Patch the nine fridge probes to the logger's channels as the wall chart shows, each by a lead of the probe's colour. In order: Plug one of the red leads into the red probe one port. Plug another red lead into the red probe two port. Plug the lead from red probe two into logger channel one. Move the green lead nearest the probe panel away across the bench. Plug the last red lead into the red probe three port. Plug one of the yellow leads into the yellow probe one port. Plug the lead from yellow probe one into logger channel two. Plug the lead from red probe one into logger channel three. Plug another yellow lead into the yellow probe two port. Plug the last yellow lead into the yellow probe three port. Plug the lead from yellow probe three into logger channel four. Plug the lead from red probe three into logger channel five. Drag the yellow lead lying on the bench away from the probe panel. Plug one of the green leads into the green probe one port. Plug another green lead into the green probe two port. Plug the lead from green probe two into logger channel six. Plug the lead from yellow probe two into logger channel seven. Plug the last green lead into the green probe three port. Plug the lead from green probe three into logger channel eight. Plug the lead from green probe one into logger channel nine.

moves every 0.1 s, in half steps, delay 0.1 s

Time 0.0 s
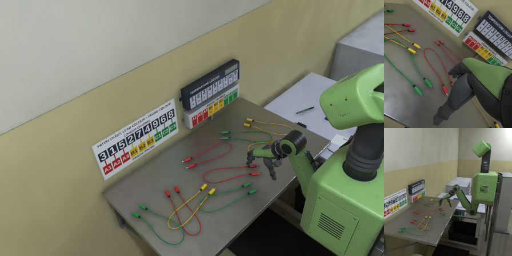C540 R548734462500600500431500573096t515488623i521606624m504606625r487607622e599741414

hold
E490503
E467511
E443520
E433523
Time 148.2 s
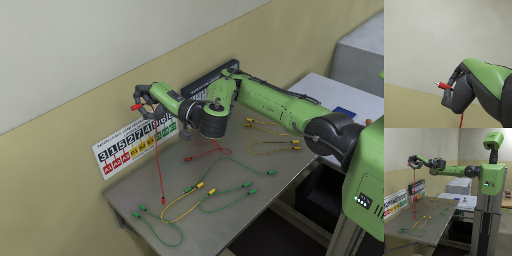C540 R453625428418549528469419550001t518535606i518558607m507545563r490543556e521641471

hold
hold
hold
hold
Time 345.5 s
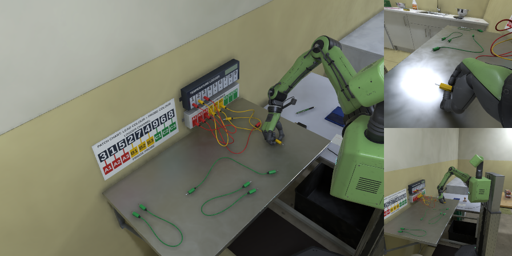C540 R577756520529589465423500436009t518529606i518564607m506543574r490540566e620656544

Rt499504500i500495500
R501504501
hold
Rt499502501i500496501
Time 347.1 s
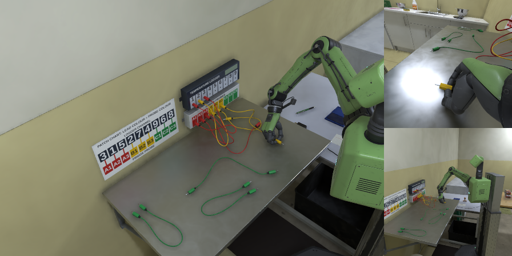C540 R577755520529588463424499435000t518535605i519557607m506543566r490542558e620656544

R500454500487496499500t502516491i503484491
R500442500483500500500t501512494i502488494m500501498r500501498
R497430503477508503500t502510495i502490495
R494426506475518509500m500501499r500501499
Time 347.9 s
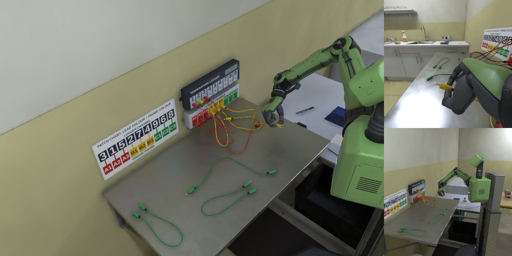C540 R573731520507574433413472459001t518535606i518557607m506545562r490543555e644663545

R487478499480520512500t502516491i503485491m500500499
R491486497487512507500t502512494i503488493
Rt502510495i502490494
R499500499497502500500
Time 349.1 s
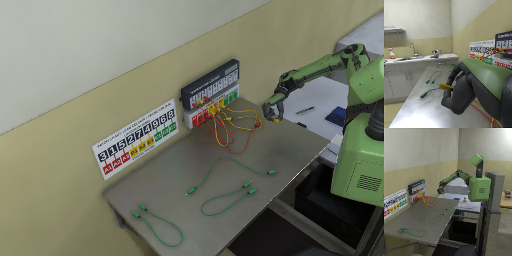C540 R571724520496567426411463472002t518534606i520557608m506545563r490543555e651666545

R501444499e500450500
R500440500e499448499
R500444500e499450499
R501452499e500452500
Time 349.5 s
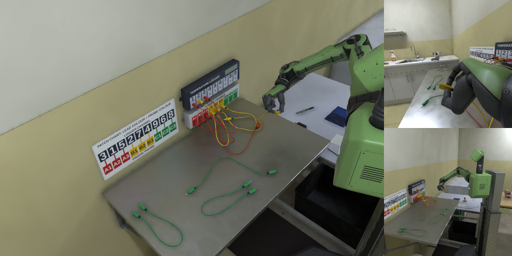C540 R570712520496567425411463471002t518534606i520557608m506545563r490543555e651656545

R501456499e500454500
R501452499e500454500
R501452499e500454500
R501450499e500452500
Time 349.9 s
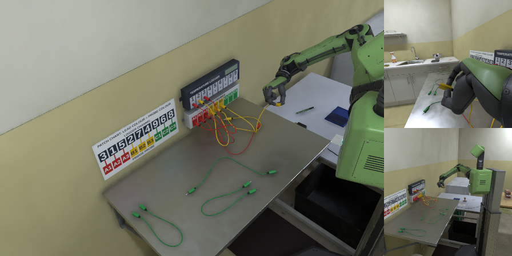C540 R570702520496566425411463472002t518534606i520557608m506545563r490543555e651646545

R501452499e500452500
R501452499e500454500
R501454499e500454500
R501452499e500454500
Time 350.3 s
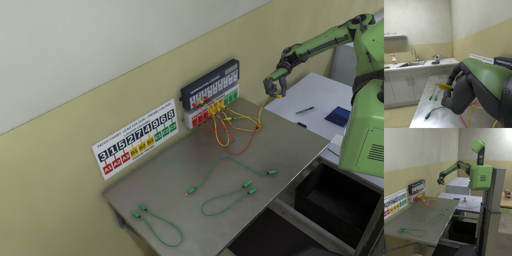C540 R570692520496566425411463472002t518534606i520557608m506545563r490543555e651636545

R501454499e500454500
R501460499e500456500
R501472499e500464500
R501484499e500480500
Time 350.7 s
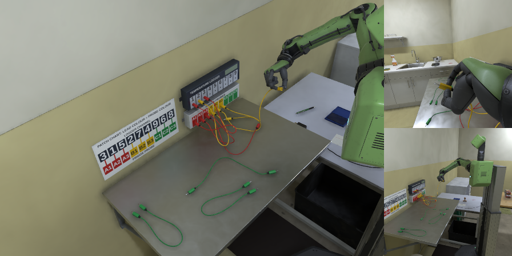C540 R571684520496567426411463472002t518534606i520557608m506545563r490543555e651627545

hold
hold
hold
hold
hold
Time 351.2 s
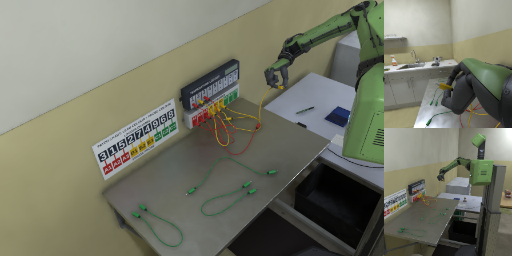C540 R571683520496567426411463472002t518534606i520557608m506545563r490543555e651626545

R487504502499510501500
R473512502496522504500
R459518505493536507500
R449518506489546509500
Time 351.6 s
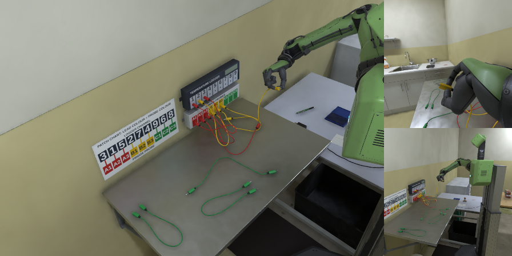C540 R565685520484564425409460486002t518534606i520557608m506545563r490543555e655633544

R444516509486552509500t502512494i500488493r500500501
R442514511483556509500t503515492i501486491
R442510513480556509500t503517491i500484489
R446506515477554506500t504519489i499482487
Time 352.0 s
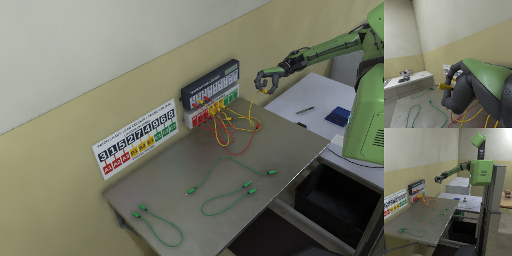C540 R553688523452554431414456525001t519535606i520557608m506545563r490543556e663650540

R449504518475552506500t504521487i503481486
R454502519472552506500t503523486i505480485
R458502517469552503500
R463500517467550502500
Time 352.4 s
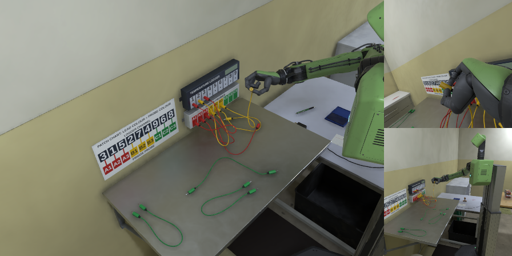C540 R542688527427539444432463563001t520535606i518557608m506545563r490543556e665669533

R469500514466548503500i505479485
R473500516463546503500t502521487i504481486
R478502514462544502500t502517490i504484489r500500499
R480504512462542502500t501514492i503486491
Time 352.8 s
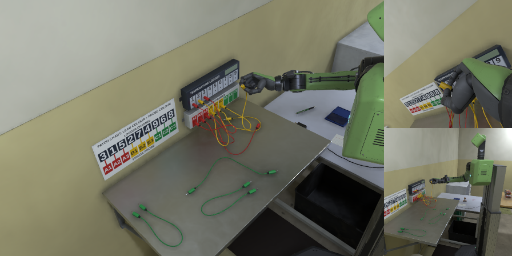C540 R536687531411525463458482589001t520535606i519557608m506545563r490543556e662687523

R485508507460540500500t501510495i502489494m500500499
R489510506459540496500i502490494
R490514504458540495500
R489516500456538493500t501512494i503489493m500500501
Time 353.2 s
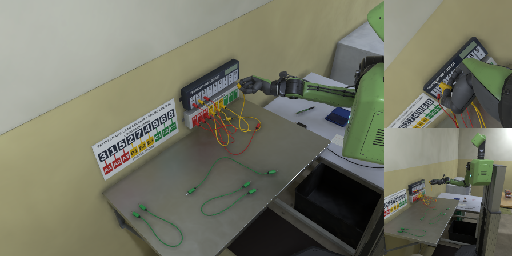C540 R533689533403518484485511598001t520535606i518557608m506545562r490543555e652702511

R489522497455536492500t500510495i502490494
R489526494456532488500t501513493i501487491
R487532493456530482500t502515491i498485489r500500501
R486536495457528478500t503517490i503483489
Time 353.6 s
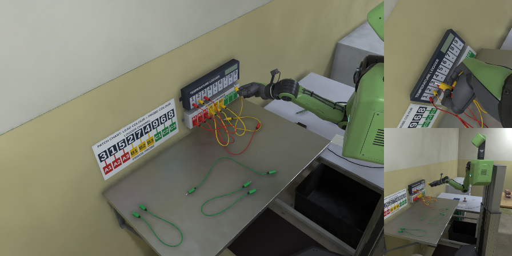C540 R530695533403524501511543590001t519535606i518557608m506545563r490543555e636712499

R479540502459526471500t502519488i504482487
R475542509461522462500t503521487i505480486
R469538517466518455500t503522486i505479484
R471534524468512452500
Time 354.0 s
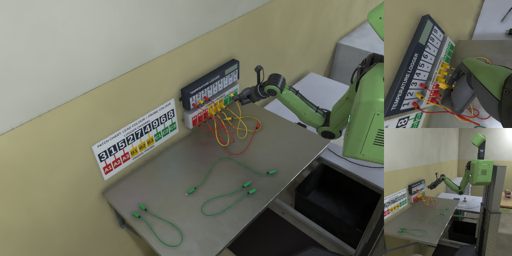C540 R526704535413548506538559571001t519535606i518557607m506545563r490543556e613712496

R469524526471508452500
R469516523471506455500
R468510527477504466500
R468510533487502479500
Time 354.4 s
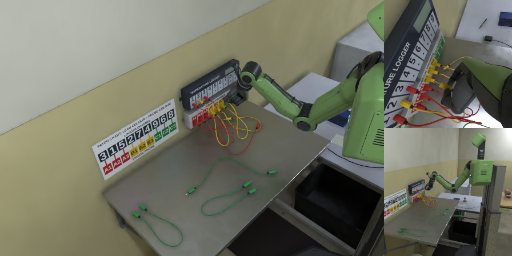C540 R519709540432573498559557557001t519535606i518557607m506545563r490543556e593701500

R472510534494500489500t502520488i505480486
R476506530t502521487i505480485
R486502520t502522486i505479484
Rt502520488i505480486
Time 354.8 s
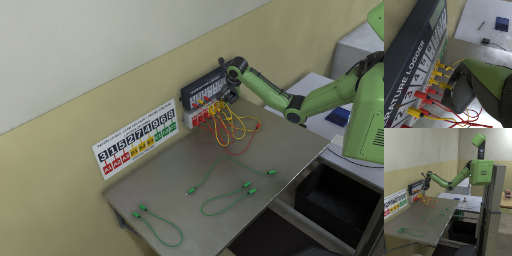C540 R514711545435576495562556556001t519535606i518557608m506545563r490543556e587696503

Rt502516491i504484489m500500499r500500499
Rt501512494i503487492m500501498r500501498
Rt500509496i502489494m500500499r500500499
hold
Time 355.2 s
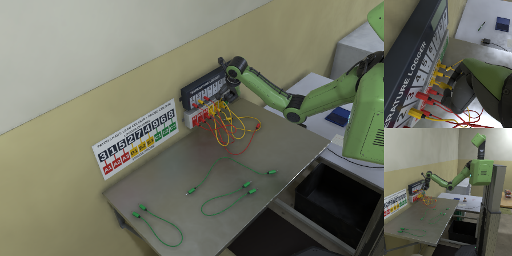C540 R514711546435576495561556556001t519535606i518557608m506546561r490544555e587696503

hold
hold
R492502509501496499500
R482504519503492500500
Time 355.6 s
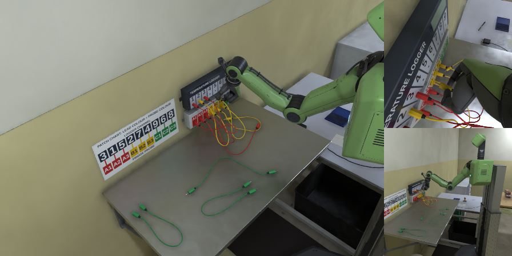C540 R514711546435576495561555557001t519535606i518557608m506545562r490543555e587696503

R478504523503490500500
R479504521503490500500
R485502516503494500500
R493500510
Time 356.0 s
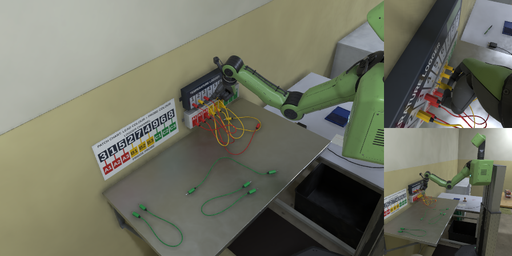C540 R509712550436577493557554562001t519535606i518557608m506545562r490543555e584693505

R497498506
R496498504
R496500504
R496500504
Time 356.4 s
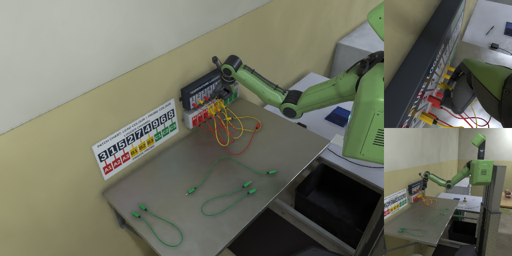C540 R509712552436577493557554562001t518535606i518557608m506545562r490543555e584692506

hold
Rt501511494i502488492m500500501r500500501
Rt501514493i503486491
Rt501516491i501483488
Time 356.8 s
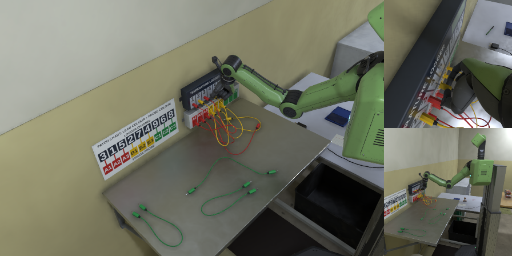C540 R509713552436577493558554561001t518535606i524558609m506545562r490543555e584692506

Rt502518490i498481485
Rt504520488i503480484
Rt504516491i503483488
hold
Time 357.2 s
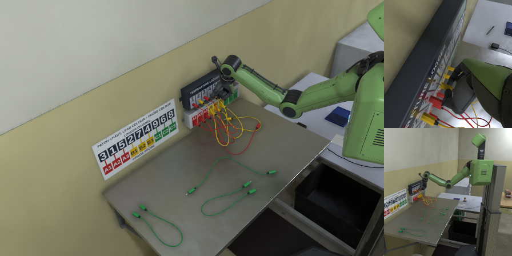C540 R508712552436576493557554562001t517535606i519557608m506545562r490544556e584691506

R494496503t503512494i503486491m500500499r500500499
R489492509t503509496i503489493
R486492511t503511495i503488492
R485494513501500501500t502513493i501485489m500500501
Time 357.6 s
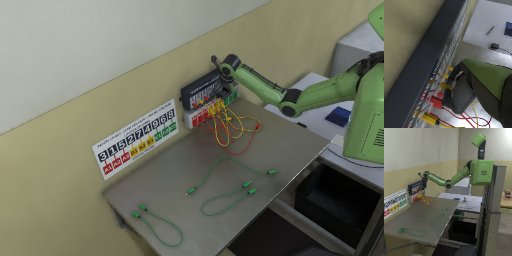C540 R508712553436577492558554561001t518535605i523558609m506545562r490544555e582690506

R486494511t503515492i500481486r500500501
R487498510t503517491
R487496510t504519489i505479485
R486496511t504521488i506478484
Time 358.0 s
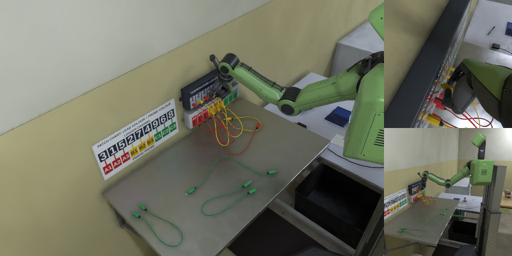C540 R507711554436576492557554561001t518536605i518558608m506545563r490544556e581689507

Ri506477483
hold
hold
hold
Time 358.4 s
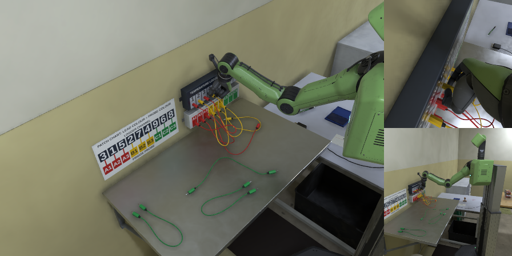C540 R506711555436576492557554561001t518536605i518558608m506545563r490544556e581688507

R496498501
R499500499
R501500496
R501500496t502516492i504482488
